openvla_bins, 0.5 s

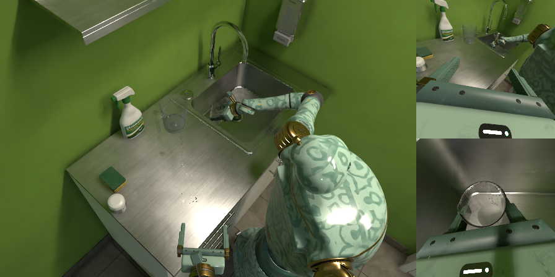R 40 -131 1546, -73 10 67, 41 -72 56, 72. L -12 265 855, 2 -63 78, 100 7 3, 110. Camera 1999, 5 -58 -81

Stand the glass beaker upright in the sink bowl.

127 140 144 128 128 128 143 128 128 128 128 128 128 255
